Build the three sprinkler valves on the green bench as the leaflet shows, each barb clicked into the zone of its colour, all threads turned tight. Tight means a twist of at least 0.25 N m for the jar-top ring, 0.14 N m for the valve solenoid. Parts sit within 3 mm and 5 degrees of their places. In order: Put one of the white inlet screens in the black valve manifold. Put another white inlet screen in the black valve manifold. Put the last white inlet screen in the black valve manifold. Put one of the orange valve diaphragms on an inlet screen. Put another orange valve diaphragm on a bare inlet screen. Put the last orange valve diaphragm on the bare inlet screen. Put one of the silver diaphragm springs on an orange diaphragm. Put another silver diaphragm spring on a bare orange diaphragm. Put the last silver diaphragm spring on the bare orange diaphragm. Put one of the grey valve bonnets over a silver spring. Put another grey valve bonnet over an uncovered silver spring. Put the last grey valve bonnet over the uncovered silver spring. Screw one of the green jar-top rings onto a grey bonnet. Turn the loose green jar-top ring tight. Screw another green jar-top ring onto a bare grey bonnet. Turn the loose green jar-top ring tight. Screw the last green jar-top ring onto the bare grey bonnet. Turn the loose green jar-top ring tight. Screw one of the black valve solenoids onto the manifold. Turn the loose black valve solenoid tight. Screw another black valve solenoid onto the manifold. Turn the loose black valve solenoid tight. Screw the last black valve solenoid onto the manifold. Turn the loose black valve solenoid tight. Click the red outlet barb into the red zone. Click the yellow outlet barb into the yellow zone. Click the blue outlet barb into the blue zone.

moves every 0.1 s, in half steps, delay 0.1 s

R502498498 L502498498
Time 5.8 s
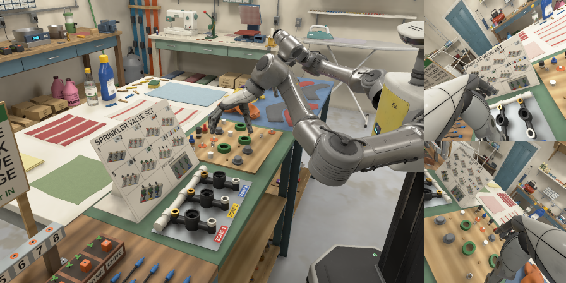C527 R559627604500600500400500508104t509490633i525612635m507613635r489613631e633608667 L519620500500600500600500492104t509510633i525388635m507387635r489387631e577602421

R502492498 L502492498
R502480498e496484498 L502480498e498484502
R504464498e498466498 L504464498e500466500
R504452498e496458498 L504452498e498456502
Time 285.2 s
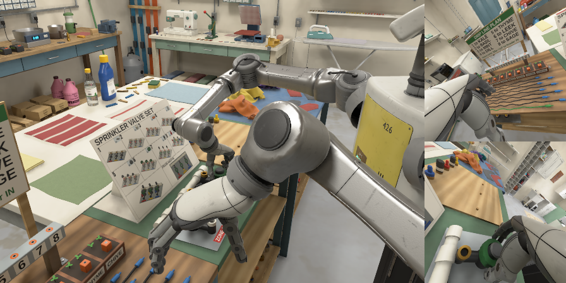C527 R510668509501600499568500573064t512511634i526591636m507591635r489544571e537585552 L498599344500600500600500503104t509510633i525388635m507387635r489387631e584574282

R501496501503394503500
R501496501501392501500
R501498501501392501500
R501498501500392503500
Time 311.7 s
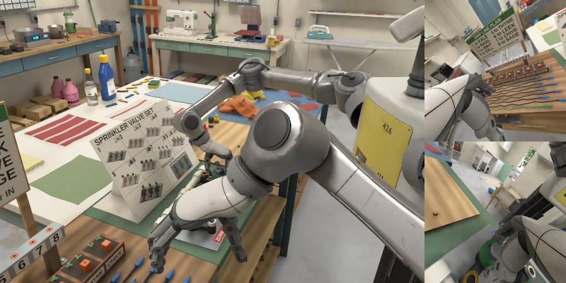C527 R510668509500600500600500493054t512513634i525583636m506583636r489543571e544590558 L498599344500600500600500503104t509510633i525388635m507387635r489387631e583575282

Rt501514498i500495499m500495498r500500499
Rt502526496i499489498m500489497r500500497
Rt503533493i499484497m500485495
Rt502531493r500500497
Rt502532492i498482496m500483495r500500497
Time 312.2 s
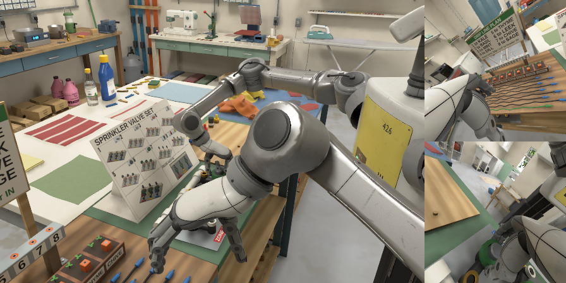C527 R510669509500600500600500493050t513516634i526582635m507583635r489543569e543590558 L498599344500600500600500503104t509510633i525388635m507387635r489387631e583575282

Rt502532493r500500497
Rt502532493r500500497
Rt502532493i498483497r500501497
R501498501500502500500t502533493r500501497
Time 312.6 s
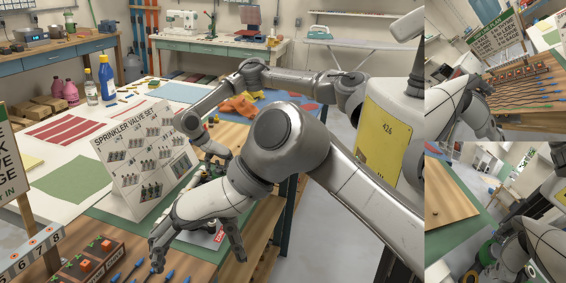C527 R510669509500600500600500493050t513516634i526582635m507582635r489543565e543590558 L498599344500600500600500503104t509510633i525388635m506387635r489387631e583575282

R501498501500514500500t502533493r500501497
R501498501500528500500t502533492r500501498
R501498501500534500500t502532492e510496510
R503500503500534500500t502532492r500502499
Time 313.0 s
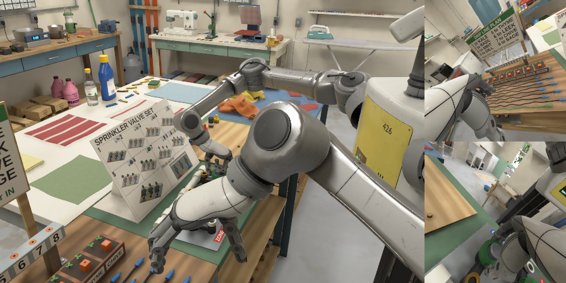C527 R510668509500600500598500482050t513516634i526582635m507582635r489545562e545591559 L498599344500600500600500503104t509510633i525388635m507387635r489387631e583575282

R503498503500526500500t502532492
R503498503500518500500t502532492
R503498503499514501500t502532492
R503498503499514501500t502532492
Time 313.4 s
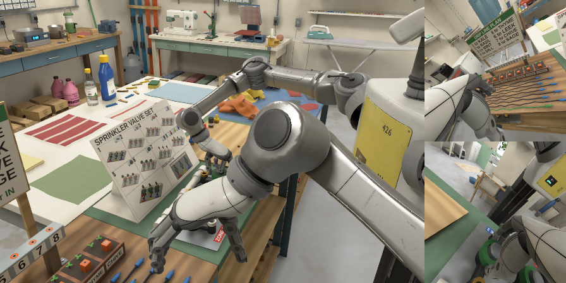C527 R510669509500600500593500463050t513516634i526582635m507582635r489546561e547590562 L498599344500600500600500503104t509510633i525388635m507387635r489387631e583575282

R501498501500514500500t502532492
R503498503500514500500t502532492
R503498503500516500500t502532492
R503498503500518500500t502532492
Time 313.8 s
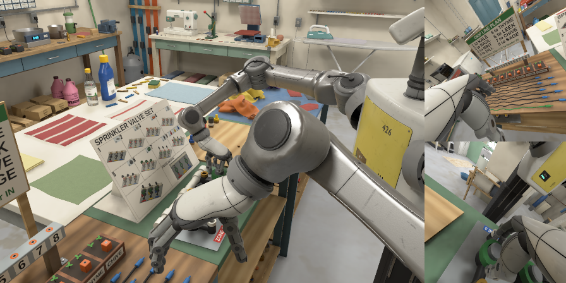C527 R510669509500600500588500452050t513516634i526582635m507582635r489546561e550590564 L498599344500600500600500503104t509510633i525388635m507387635r489387631e583575282

R503498503500518500500t502532492
R503498503499518501500t502532492
R503498503499512501500t502532493
Rt502532493
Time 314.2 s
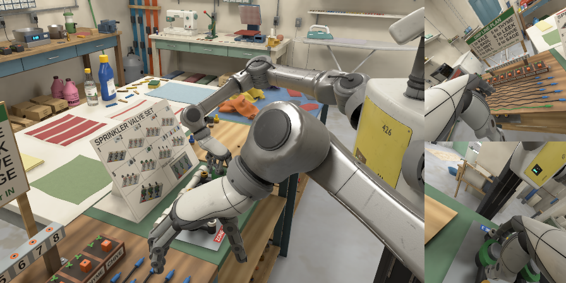C527 R510669509500600500582500442050t513516634i526582635m507582635r489546561e552590565 L498599344500600500600500503104t509510633i525388635m507387635r489387631e583575282

Rt502532492
Rt503533492
R503498503500504500500t503533492
R503498503500516500500t503532492
R503498503500528500500t503532492
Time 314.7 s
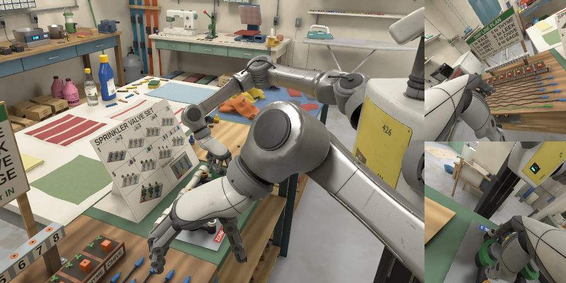C527 R510669509500600499580499440050t513516634i527582635m508583635r489546561e552590566 L498599344500600500600500503104t509510633i525388635m507387635r489387631e583575282

R503498503500534500500t503533492
R501498501500532500500t503533492
R500498500500522500500t503533492m498482495
Rt503532493
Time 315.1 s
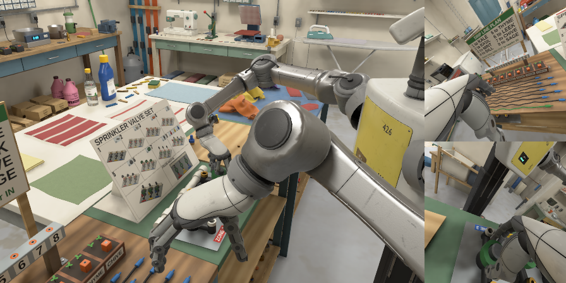C527 R510669509501600500566499425049t513516634i528580635m508583635r489546561e556590569 L498599344500600500600500503104t509510633i525388635m507387635r489387631e583575282

Rt503532493
Rt503532493
Rt502525496i497489498m499486497
Rt501508499i499496499m500495499
Rt500499500i500501500m500501500
hold
Rt500499500i499501500
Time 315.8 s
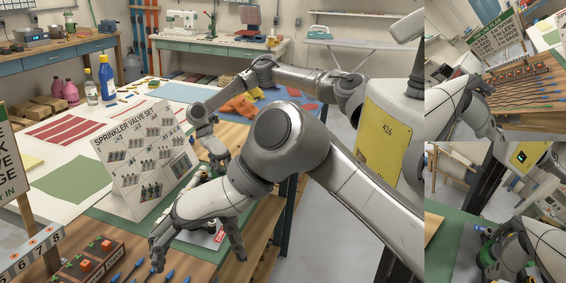C527 R510668509501600500565499424051t513515634i529581635m508584636r489546561e557590569 L498599344500600500600500503104t509510633i525388635m507387635r489387631e583575282

Rm500501500
Rt500497500i499502500m500503500
Rt499495500i499507500m500507500r500499503
Ri498510500r500498506
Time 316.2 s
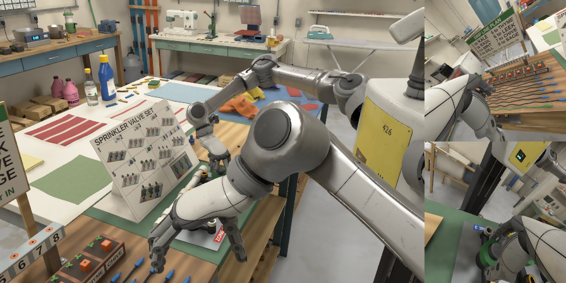C527 R510668509500600500564499423056t512513634i528584636m508587636r489546561e557589569 L498599344500600500600500503104t509510633i525388635m507387635r489387631e583575282

Rt500498500i498507500m499503500r500497507
R503496500501494501500i498502500m499500500r500498507
R503478500501468501500t500501500i499499500
R503458500500440500500r500500503
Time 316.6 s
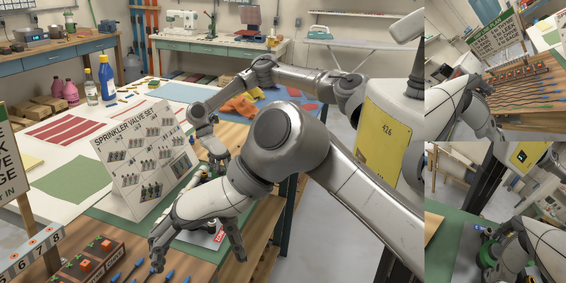C527 R510668509500600500568500426065t512510634i526592636m507591636r489543569e557589569 L498599344500600500600500503104t509510633i525388635m507387635r489387631e583575282

R501442499500418500500i500499500
R501436501500402500500
R504448516501396499500
R506466536504396499500t500502500i500499500m500498500e467462471
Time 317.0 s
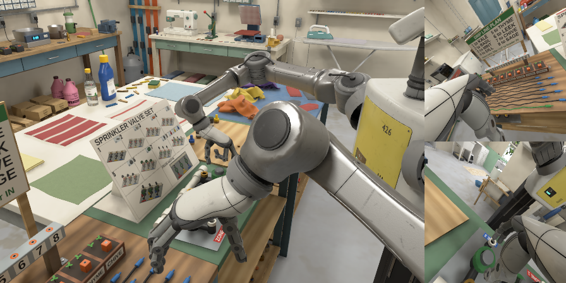C527 R510656510499600498598501483064t512511634i526591636m507591636r489543571e548585563 L498599344500600500600500503104t509510633i525388635m507387635r489387631e583575282

R508480567503396500500t501505500i500495500m500495500e489440486 Le497498500
R512488594503400500500t501508500i500492500m500491500e513430505
R514494608504408499500t502510500i500490500m500489500e536446524 Le490514504
R508494611503412500500t500501500i500499500m500499500e550458533
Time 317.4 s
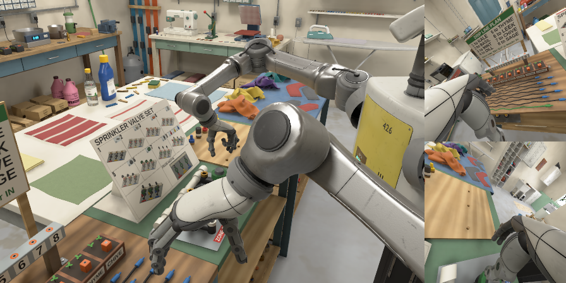C527 R512652526499600499583501556052t513516634i526585636m507585636r489543571e548573561 L498599344500600500600500503104t509510633i525388635m506387635r489387631e584574282

R497498610501412499500t500508499i500496499m500496499r500500499e560468537
R481496606503410500500t500499500i500498500m500498500r500500501
R460496598503406500500t501503500i500495500m500495500
R444498589503406500500t500502500i500499500m500499500r500500501
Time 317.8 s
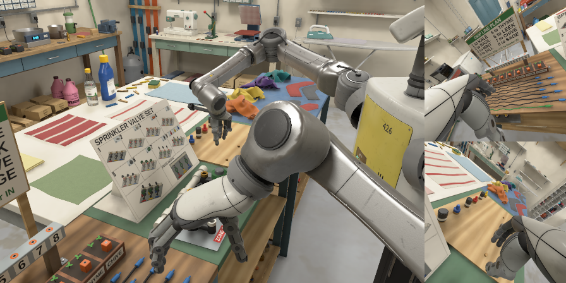C527 R509653549501600499529501596042t514521634i526580635m507580635r489543571e561565570 L498599344500600500600500503104t509510633i525388635m507387635r489387631e583575282

R427498577503410503500t501515498i499493499m500493498r500500498
R417498567501412504500t500500501i500498500m500499500r500500499
R411500560501416504500t499500500i500499500m500499500
R408504554501420504500t499495501m500502501r500500501
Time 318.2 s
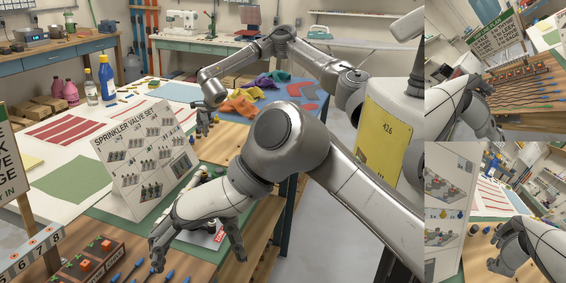C527 R492653565502600499463501593032t515527634i525576635m507575635r489543570e572563575 L498599344500600500600500503104t509510633i525388635m507387635r489387631e583575282

R417512546501430504500
R432522536500442506500m500501500
R457534524500462506500
R478538515501480504500
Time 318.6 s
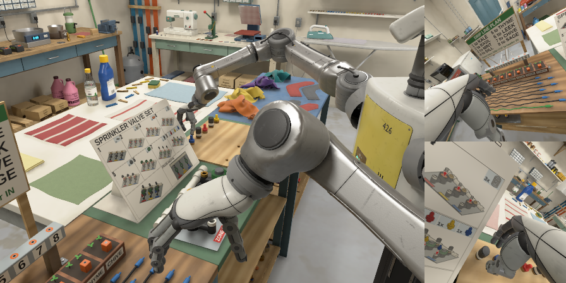C527 R475657575502600500424501565036t514524634i525577635m507577635r489543571e571567575 L498599344500600500600500503104t509510633i525388635m506387635r489387631e583575282

R491524505
R500506500500498503500
hold
hold
